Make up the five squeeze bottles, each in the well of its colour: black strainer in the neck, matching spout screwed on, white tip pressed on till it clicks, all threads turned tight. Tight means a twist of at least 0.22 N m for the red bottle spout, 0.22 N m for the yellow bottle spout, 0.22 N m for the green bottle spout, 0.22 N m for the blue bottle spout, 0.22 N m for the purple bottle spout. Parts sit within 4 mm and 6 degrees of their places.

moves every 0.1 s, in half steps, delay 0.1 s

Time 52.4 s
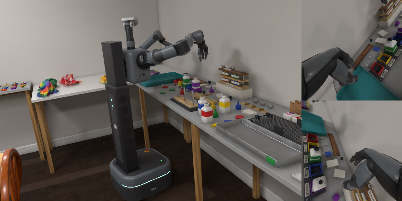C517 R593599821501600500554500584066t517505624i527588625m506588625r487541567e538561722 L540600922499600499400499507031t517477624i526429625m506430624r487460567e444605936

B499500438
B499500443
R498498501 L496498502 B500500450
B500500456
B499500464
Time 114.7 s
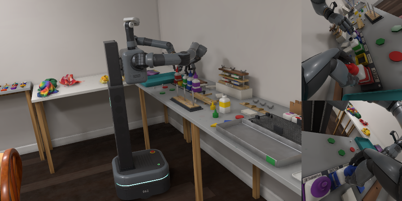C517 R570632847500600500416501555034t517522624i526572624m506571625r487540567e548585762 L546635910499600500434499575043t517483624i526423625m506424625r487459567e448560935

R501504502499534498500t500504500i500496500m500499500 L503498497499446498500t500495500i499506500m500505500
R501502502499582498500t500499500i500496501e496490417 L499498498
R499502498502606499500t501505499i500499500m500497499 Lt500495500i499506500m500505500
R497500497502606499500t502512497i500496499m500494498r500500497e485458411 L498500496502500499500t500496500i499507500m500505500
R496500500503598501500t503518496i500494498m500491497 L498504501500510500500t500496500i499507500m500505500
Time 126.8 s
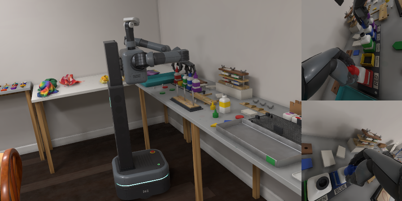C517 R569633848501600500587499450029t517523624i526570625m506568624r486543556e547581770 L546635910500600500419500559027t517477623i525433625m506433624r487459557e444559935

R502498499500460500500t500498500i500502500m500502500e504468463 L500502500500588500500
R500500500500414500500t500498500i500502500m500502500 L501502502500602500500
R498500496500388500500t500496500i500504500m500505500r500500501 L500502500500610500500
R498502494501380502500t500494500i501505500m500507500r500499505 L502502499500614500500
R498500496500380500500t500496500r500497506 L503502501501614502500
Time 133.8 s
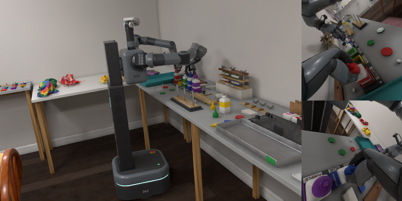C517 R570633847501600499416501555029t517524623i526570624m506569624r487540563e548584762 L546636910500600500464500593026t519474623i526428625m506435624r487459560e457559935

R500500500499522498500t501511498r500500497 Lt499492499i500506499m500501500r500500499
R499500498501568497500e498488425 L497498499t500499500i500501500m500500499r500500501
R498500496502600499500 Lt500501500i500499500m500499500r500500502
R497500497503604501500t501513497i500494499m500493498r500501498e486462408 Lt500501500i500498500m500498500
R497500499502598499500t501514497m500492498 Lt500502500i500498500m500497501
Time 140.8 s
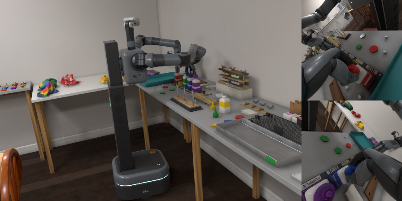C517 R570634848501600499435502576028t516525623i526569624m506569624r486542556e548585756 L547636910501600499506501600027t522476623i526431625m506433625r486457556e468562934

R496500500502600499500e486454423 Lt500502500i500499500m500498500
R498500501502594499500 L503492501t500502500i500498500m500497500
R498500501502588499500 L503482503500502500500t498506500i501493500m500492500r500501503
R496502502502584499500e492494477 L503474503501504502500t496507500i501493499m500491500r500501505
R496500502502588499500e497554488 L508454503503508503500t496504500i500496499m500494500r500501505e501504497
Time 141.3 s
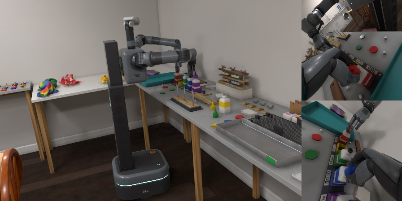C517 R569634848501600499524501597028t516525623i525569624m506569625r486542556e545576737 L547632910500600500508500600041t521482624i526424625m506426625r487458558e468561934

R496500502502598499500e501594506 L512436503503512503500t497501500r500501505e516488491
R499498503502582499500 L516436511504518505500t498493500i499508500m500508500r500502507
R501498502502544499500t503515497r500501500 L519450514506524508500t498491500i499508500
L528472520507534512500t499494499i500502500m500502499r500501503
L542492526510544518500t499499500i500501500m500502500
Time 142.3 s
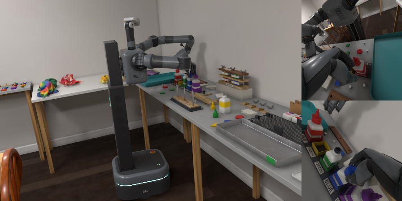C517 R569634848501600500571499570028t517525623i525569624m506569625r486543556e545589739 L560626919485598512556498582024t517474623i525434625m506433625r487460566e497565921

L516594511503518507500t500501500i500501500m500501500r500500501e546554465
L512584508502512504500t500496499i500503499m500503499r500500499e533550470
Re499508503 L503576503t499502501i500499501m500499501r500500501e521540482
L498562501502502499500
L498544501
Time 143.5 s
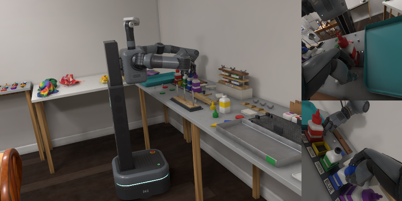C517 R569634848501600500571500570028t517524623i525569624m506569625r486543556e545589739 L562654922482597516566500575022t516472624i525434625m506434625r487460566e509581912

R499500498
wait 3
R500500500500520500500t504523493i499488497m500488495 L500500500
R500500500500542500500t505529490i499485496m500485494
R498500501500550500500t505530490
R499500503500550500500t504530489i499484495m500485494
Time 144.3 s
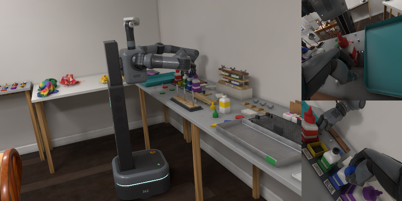C517 R569634848501600500581499559027t517525623i525568624m506568624r486543556e545591742 L562654921482597516566500575022t516472624i525434625m506434625r487460566e509581912

R501500502500550500500
R500500500499550498500e508500543
R500498500499550498500
R500498500500550500500
R501498502500552500500
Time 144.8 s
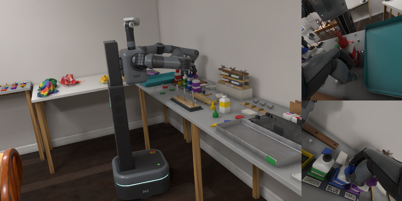C517 R569634848501600500599499512026t517526623i525568624m506568624r486543556e547593754 L562654922482597516566500575022t516472624i525434625m506434625r487460566e509582912

R501500502500552500500e501502548
R500500500500550500500e503482547
R500500500498550501500e504462549
R500500500498550501500e502458549
R500500500500548500500e499462544
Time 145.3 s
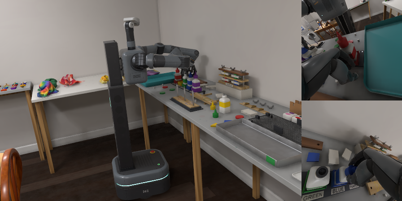C517 R570634848501600500596499471026t513526623i525568624m506569624r486543556e547590764 L562654922482597516566500575022t516472624i525434625m506434625r487460566e509582912

R497498499500530500500t511530490i499485496m500483494
R497498497500512500500
R499498498500500500500
Rt514530489m500482493
hold
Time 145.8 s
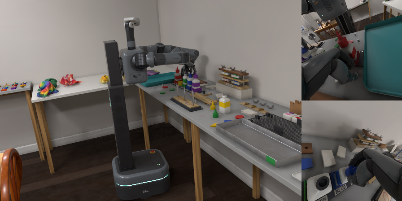C517 R570634848501600499587499452026t511526623i525567624m506569625r486543556e547585770 L562654922482597516566500575022t516472624i525434625m506434625r487460566e509582912

hold
Rt515531489
Rt514528491i499487496m500484494
Rt506513498i499494499m500493498 L499508498
Rt499500500i500500499m500501500e500490500 L502518499
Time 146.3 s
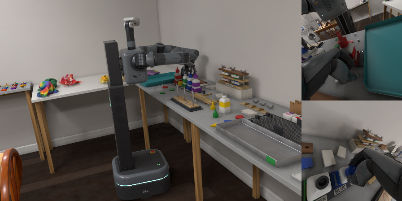C517 R570634848501600499588499453027t513525623i525567624m506569625r486543556e547585770 L562654922482597516566500575022t516472624i525434625m506434625r487460566e509582912

Rt499499500i500501500e500482500 L502530499
Rt499499500i500502500m500502500e502476504 L501540497t500497500i500502500m500501500
R500488496t500499499i500502500m500502499e500472500 L500536500t500493500i499506500m500505500
R500472491t500497499i500504500m500503500e500458491 L500524500
R502446484500502500500t503492500i501509500m500507500r500498504e497428488 L500510500t500494500i499506500m500505500
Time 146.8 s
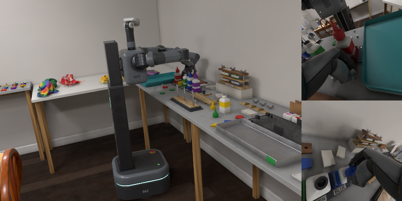C517 R570632848501600500587499451032t511522623i526570624m506572624r486543556e547580770 L563662922482597516566500575015t516469624i525437625m506437625r487460566e511587909

R500424474500504500500t505494500i501507500m500505500r500497506e490400478 Lt500494500i499506500m500506500
R500424461500506500500t505497501i500504500m500502500r500498507e485400470 Lt500494500i499506500
R502440449500506500500r500499506e481412456 Lt500499499i500501499m500505500
R505464430500508500500r500500504e480430443 Lt501495498i500504498m500501499
R505484411498510501500r500500503e483458425 Lt502490497i500505498m500502498r500500498
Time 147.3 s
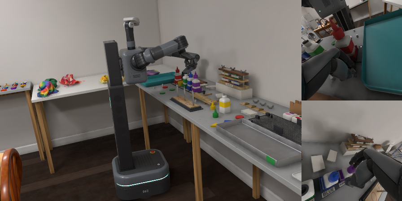C517 R570616838502600500585499448044t516517623i526577624m506577625r487540564e545557762 L563663921482597516566500575007t516466625i524442625m506443625r487460566e512588908

R507504390499514503500e484486409 L500502500t502486496i499507498m500503498r500500497
R508518377501516502500e481502397 Lm500504498
R507524370500516500500e473506392 Lr500500497
R506526369498516501500 Li499508497r500500497
R505526371498516501500 L500488500
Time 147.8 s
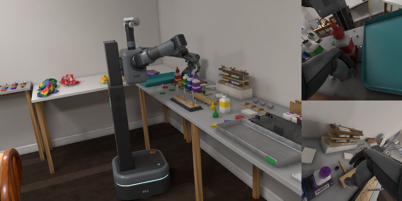C517 R572619807501600500578499437044t516517624i526577624m506577625r487541566e539553737 L563663921482597516566500575005t517463624i524442625m506442624r487460563e512588908

R507526370498516501500 L500470500r500500497
R506526369498516501500 L497442499499498498500
R505526367498516501500e429512413 L494420496499496498500
R504526369500516500500 L491396493498492496500t501489496r500499498
R504526369499516498500 L484380489497486493500e454424544
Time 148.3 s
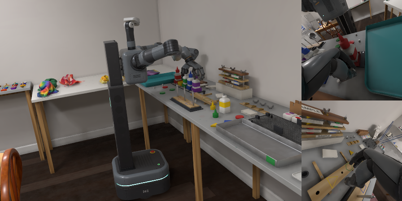C517 R574627768501600500566500425043t516517624i526577624m506577625r487541566e520558706 L562646920483597515564499577004t516463624i524442625m506442624r487460559e506577916

R506526369497516499500 L480382489496482491500e442426543
R506524369498516501500 L478398485496480491500r500499498e443440535
R505526371500516500500 L472420481495474489500
R507526370500516500500 L465434476492466486500
R507524370500516500500 L458458473489460485500
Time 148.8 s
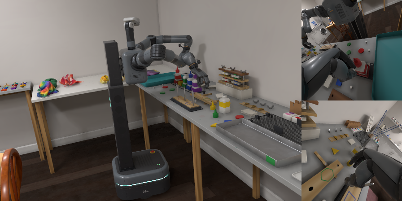C517 R576634733500600500555500416043t516517624i526577624m506577625r487541566e499561693 L556621915491599509545496589004t516463623i524442625m506442624r487458556e488562927

R506524369499516498500 L457480471488458483500
R505526371499516498500 L466498478490466487500
R507526370500516500500 L478504485492476492500
R509526370498516501500 L490504491494488496500
R508526372497516499500
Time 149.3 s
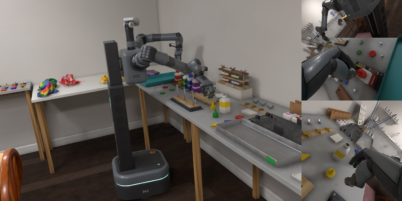C517 R578640702500600500543500410043t516517624i526577624m506577625r487541566e488561690 L548619910500600501520499598004t516463623i524442625m506442624r487458556e471559933

R506524388499514498500 L500502500
R505520406499512498500
R504516435500508500500
R502512460500506500500
R501506482 L500500500
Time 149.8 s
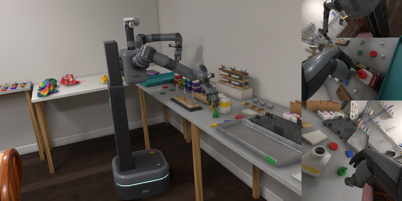C517 R579645677500600500533500406043t516517624i526577624m506577625r487541566e487561690 L548619910500600500520500598004t516463623i524442625m506442624r487458556e470559933

R499502494
hold
R500498500
hold
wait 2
R502500504
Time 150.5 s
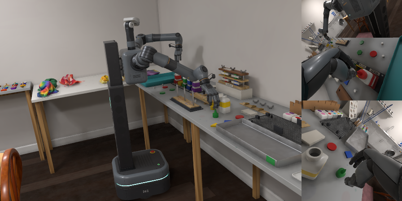C517 R580646675500600500533500405043t516517624i526577624m506577625r487541566e487561690 L548619910500600500520500598004t516463623i524442625m506442624r487458556e470559933

hold
hold
hold
R502500499500482500500 L498498501501500508500
R504500498500466500500 L498496501505500515500
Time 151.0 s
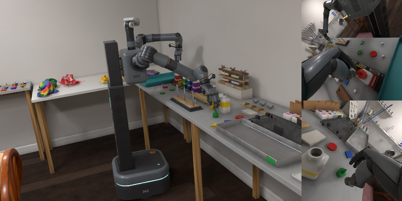C517 R580646676501600500534500406043t516517624i526577624m506577625r487541566e488561690 L548619910499600500520500598004t516463623i524442625m506442624r487458556e470559933

R503500497500462500500 L500498500505498522500
R506498498499468498500 L501500502506498524500e536496487
R504498498499482498500 L499504503504500520500
L498504501504500514500
L500504500501500508500
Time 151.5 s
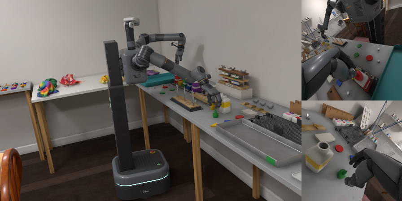C517 R581646675501600499557499418043t516517624i526577624m506577625r487541566e483560690 L547619910481598504519500598004t516463623i524442625m506442624r487458556e478559931

hold
hold
hold
R504518500
R507538501
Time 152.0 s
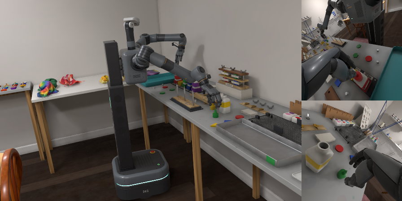C517 R581646675501600499557499418043t516517624i526577624m506577625r487541566e483560690 L547619910479598504519500598004t516463623i524442625m506442624r487458556e479560930

R510556502501500502500 L500500500
R507564501t500503500i500498500m500497500
R503554501t500505500i500496500m500495500
R500534500i500496500m500495500
R499514498t500504500i500496500m500495500
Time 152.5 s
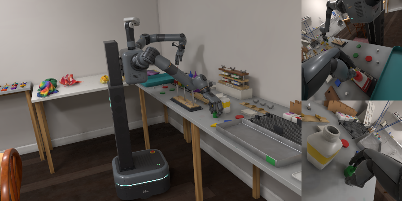C517 R583660675500600500557500418038t516520624i526574624m506573625r487541566e491563690 L547620910479598504519500598004t516463623i524442625m506442624r487458556e479560930

R498504501t500504500i500496500m500495500
Rt500504500i500496500m500495500
Rt500501500i500496500m500499500
Rt500499500i500496501
Rt501505499i500499500m500497499
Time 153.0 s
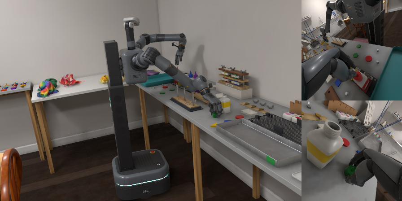C517 R583661675500600500557499418031t516522624i526570625m506569625r487541566e492564690 L547619910479598504519500598004t516463623i524442625m506442624r487458556e479560930

Rt501511498i500498499m500494498r500500498
Rm500495499r500500497
Rt501511498i500497499m500495498
Rt501511498i500496499m500494498r500500497
Rt501512498i500495499m500493498r500500497
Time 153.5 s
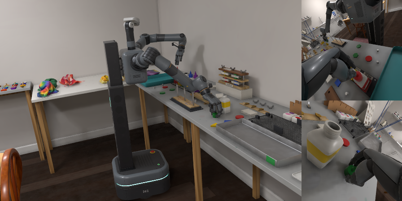C517 R583661675500600500557499418029t517524624i526570624m506568625r487541564e492564690 L547619910479598504519500598004t516463623i524442625m506442624r487458556e479560930

hold
Ri500494499r500500497
Rt500512497 L499502498501500502500
Rr500501497 L499508498
Rt500513497m500492498 L499516498
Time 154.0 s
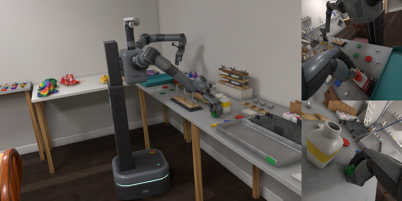C517 R583661675500600500557499418028t517524624i526569624m506568625r487541560e492564690 L547620910478598505519500598004t516463623i524442625m506442624r487458556e479560930

Rt501513497r500501498 L500522500498500501500
Rr500501498 L500524500
Rt501514497m500492497 L500522500
Rr500501499 L500520500
Ri500494499 L498520501
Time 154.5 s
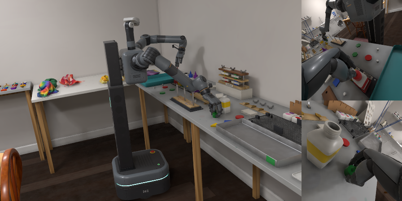C517 R583661675501600500557499418028t516524624i526569624m506568625r486542556e492564690 L547625910478597504519500598004t516463623i524443624m506443624r487458556e480561930

Rt501515496
Ri500493498
Rm500491497
L500510500
Lt501492498i500504499m500503499r500499500
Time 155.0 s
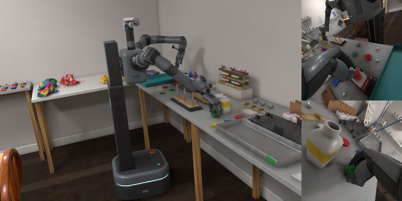C517 R583661675501600500557499418028t516524623i526569624m506568625r486543556e492564690 L547626910478598504519500598004t516463623i524443624m506443623r487458556e480562931

L500504500t500497500i500501500m500501500
L499500503t500501500i500499500m500499500r500501500
Lt500501500i500499500m500498500r500501500
L500502500t500502500i500498500m500498500
Lt500502500i500498500m500497500
L500498500t500506499i501494499m500494500r500500502
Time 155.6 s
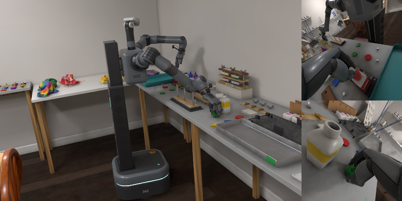C517 R583661675500600500557499418028t516524623i526569624m506568625r486543556e492564690 L547626910478597504519500598008t516466624i525441625m506441624r487458556e480562931

L500484500i501494500r500501505
L498470501500500496500t501495500i500504500m500502501r500501510
L493466499496500476500t501495500i500503500m500503501
L488466497492500457500i500505500
L488478498494500466500t500495500i500505500m500505500r500500502
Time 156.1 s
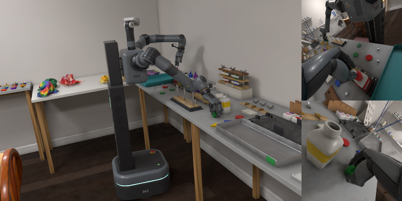C517 R583661675500600500557499418028t516524623i526569624m506568625r486543556e492564690 L547620910489599502519500598009t517465623i525441624m506439625r487460566e471559933

Lm500505500
Li500505500m500505500
Lt500496500i500505500m500505500
Lt500499500i500501500m500501500
L497498499t501495499i500503499m500502499r500500499
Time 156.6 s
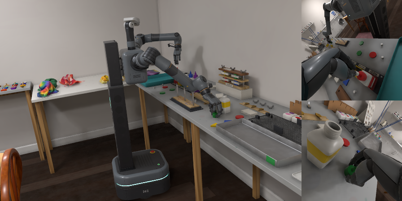C517 R583661675500600500557499418028t516524623i526569624m506568625r486543556e492564690 L546619909500600500519500598000t517461624i524446625m506445625r487460567e468559934

L497502499t501490497i500506498m500505498r500500497
L500508500t502485495i499509497m500507497
L500514500t501489496i499507498m500505498r500500497
L500518500t501497499i500503499m500501500r500500497
L500522500t501498499m500500501r500500497e504498498
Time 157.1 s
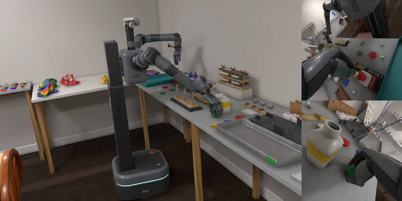C517 R583661675500600500557499418028t516524623i526569624m506568625r486543556e492564690 L546620909500600500519500598000t516457623i524448625m506449623r487460564e468559934

L500526500t501495498i500504498m500501500r500500497
L498532501t501492498i500505498r500499498
L499540503499500503500t501491497i500505498m500501500
L502540504t502490497i500506498r500499499
Lt502489496m500501500
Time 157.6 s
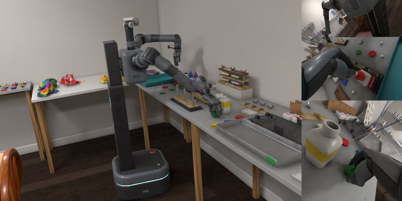C517 R582661675501600500557499418028t516524623i526569624m506568625r486543556e492564690 L546622909501600501519499598000t516459623i524448624m506451622r487459560e468559934

Lt502488496i499507498m500502500r500499499
Lt502487495r500499499
Lt502486495i499507497r500499498
R507490506 L500524500t502485494i499508496m500503499
R507476510 L502500499
